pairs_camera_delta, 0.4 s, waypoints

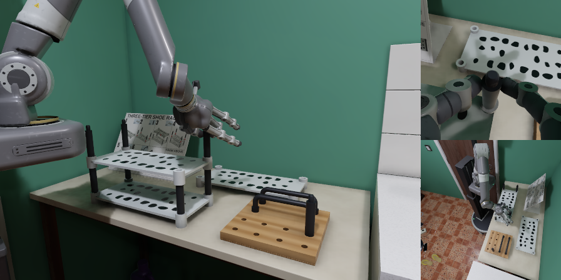R -14 -22 913, 28 43 86, 94 4 -33, 20, tips 0 -22 175, 30 95 177, 0 21 178, -30 108 170. Camera 410, -2 -98 -20

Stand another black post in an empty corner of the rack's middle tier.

position x=+1 y=+1 z=+0 rotation rx=+0.2 ry=-0.2 rz=+0.7 grip=+16 thumb thumb_x=+0 thumb_y=-9 thumb_z=+0 index index_x=+0 index_y=+16 index_z=-8 middle middle_x=+0 middle_y=+8 middle_z=+0 ring ring_x=+0 ring_y=+9 ring_z=-7
